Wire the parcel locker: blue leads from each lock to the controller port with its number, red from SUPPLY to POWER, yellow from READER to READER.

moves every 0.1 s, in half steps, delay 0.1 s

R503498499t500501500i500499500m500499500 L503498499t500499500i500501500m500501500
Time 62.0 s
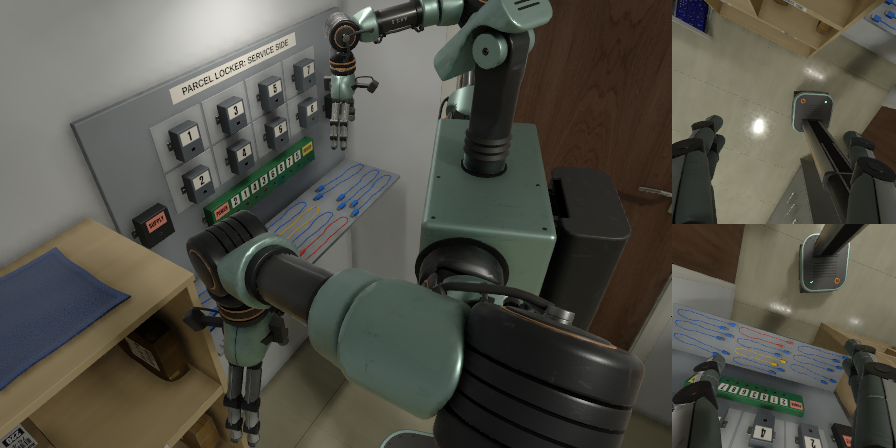C538 R493636521500600500477500403126t500425646i512574647m488574647e572570532 L463637345500600500523500597126t500575645i512426647m488426647e521563292

R496504492496498501500t500509500i500491500m500491500 L499504508506500500500t500491500i500509500m500509500
R489514484486496504500t500512500i500488500m500488500 L493512521515502499500t500488500i500512500m500512500
R476524471475494507500t500511500i500489500m500489500 L484522535525502500500t500489500i500511500m500511500
R467530464466492508500t500508499i500490499m500490499 L481528546532500498500t500491500i500511500m500511500
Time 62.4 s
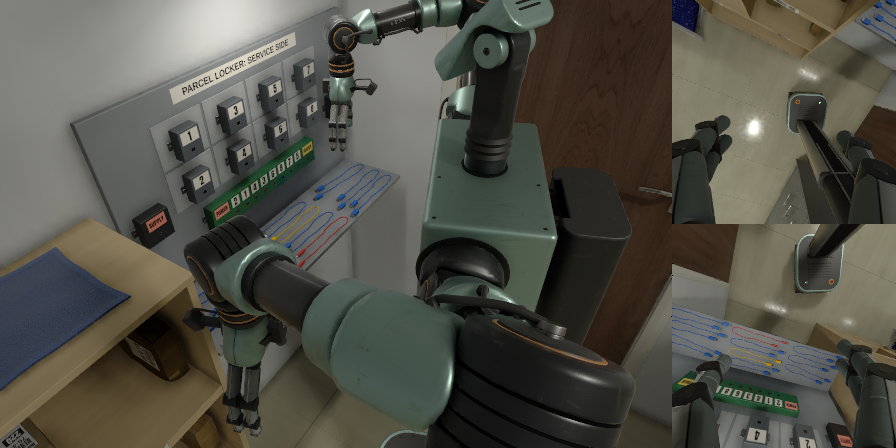C538 R492638519498600493479493403112t500435646i512564647m488564647e571571533 L462639348501600507524493597113t500566646i512436647m488436647e519564291

R462532462463492509500t500507500i500489500m500489500 L479528552537500497500t500493500i500511500m500511500
R461534460462494513500t500506500i500489500m500489500 L480528555539498498500t500494500i500511500m500511500
R458532461462496515500t500506500i500488500m500488500 L483524553539496498500t500494500i500511500m500511500
R459530466462500515500t500507500i500489500m500489500 L485520552539494498500t500494500i500511500m500511500
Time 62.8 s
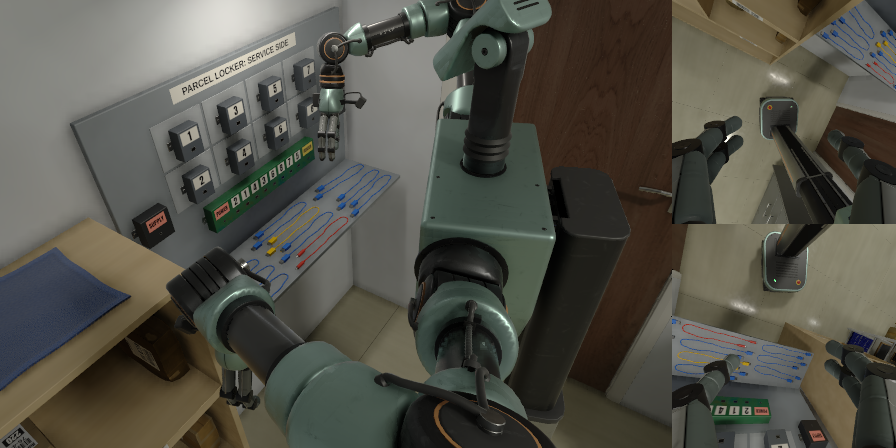C538 R483645510492594468485467407092t500443646i512552647m488552647e566576537 L458645360502595532523468592092t500557646i512448647m488448647e511576284

R456530473463504517500t500507500i500489500m500489500 L488516544534494498500t500493500i500511500m500511500
R454530481465508518500t500508500i500488500m500488500 L489512532526496498500t500492500i500511500m500511500
R451532490468512521500t500509500i500488500m500488500 L494506519515498499500t500491500i500512500m500512500
R450534498468516521500t500509500i500488500m500488500 Lt500491500i500512500m500512500
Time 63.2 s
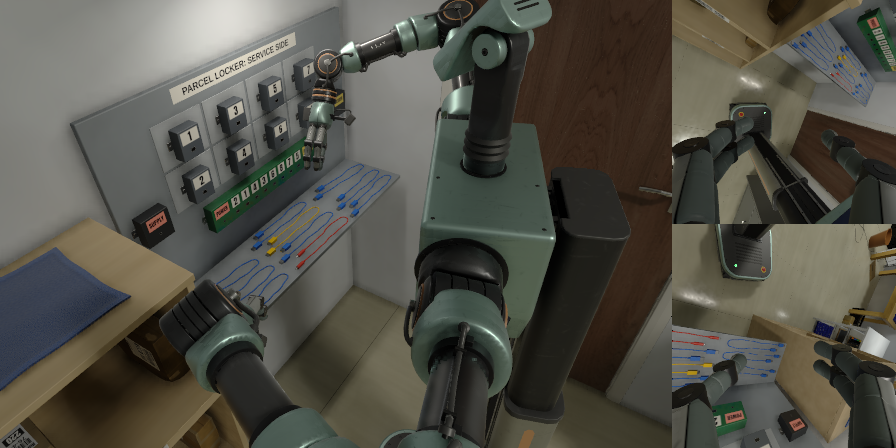C538 R473651505480581445487443419071t500451646i512539647m488539647e562583541 L455648368503586552519449584072t500549646i512460647m488460647e506593279

R451538509470520520500t500509500i500488500m500488500 L503498503t500491500i500512500m500512500
R451542520475524519500t500509500i500488500m500488500 Lt500491500i500513500m500513500
R458542524482524517500t500512500i500494500m500494500 Lt500489500i500506500m500506500
R469536524487522513500t500512500i500495500m500495500 Lt500488500i500506500m500506500
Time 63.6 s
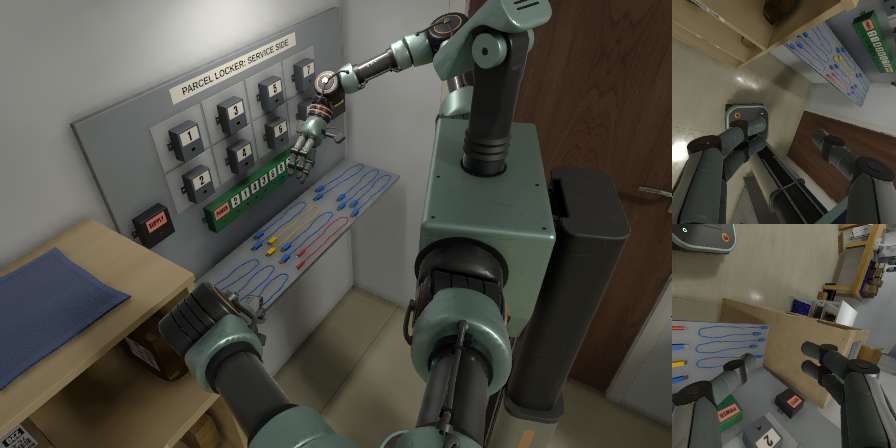C538 R462659507461565435486426434047t500462646i512525647m488525647e560592545 L455648369503585553519448583047t500539646i512474647m488474647e505593279

R482522515493514508500t500512500 Lt500487500
R494510506t500504499i500495499m500495499 Lt500495499i500505499m500505499
Rt500516495i500486496m500486496 Lt500484495i500514496m500514496
Rt500505499i500497499m500497499 Lt500495499i500503499m500503499
